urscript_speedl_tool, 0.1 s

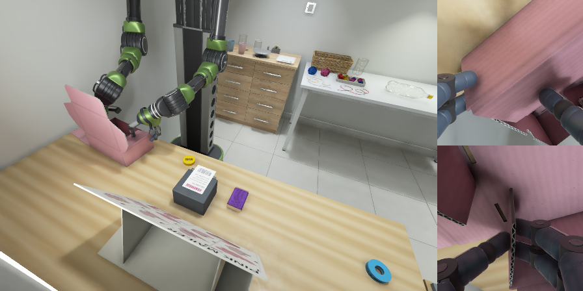R -501 563 716, -25 93 -26, 71 0 -71, 0, tips 0 -6 143, 12 9 147, -12 6 145. L -290 539 684, -42 90 13, -87 -36 -33, 58, tips 0 36 145, 12 -39 146, -12 -40 146. Base. Camera 619, 5 64 77, 100 -7 0

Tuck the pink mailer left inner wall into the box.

speedl(in_tool([0.000, 0.000, 0.000, 0.00, 0.00, 0.00]), a=5) # right
rq_move(255) # right
set_thumb([0.000, 0.000, 0.000]) # right
set_index([0.000, 0.000, 0.000]) # right
set_middle([0.000, 0.000, 0.000]) # right
speedl(in_tool([-0.002, -0.010, 0.025, 0.40, 0.47, -0.09]), a=5) # left
rq_move(168) # left
set_thumb([0.000, -0.020, -0.003]) # left
set_index([0.000, 0.024, 0.001]) # left
set_middle([0.000, 0.018, 0.002]) # left
set_base([0.000, 0.000, 0.00])
